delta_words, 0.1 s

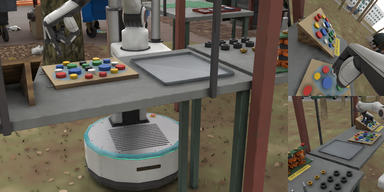R -324 366 1474, 0 100 -1, -99 0 -14, 0, tips 30 62 114, 24 69 177, 9 62 106, -14 57 94, -31 55 85. Camera 483, -1 35 94, 100 1 0

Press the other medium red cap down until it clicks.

R right 3 up 25 away 29 tipaway 0t500500501i500499500m501500500r500500500l500500500
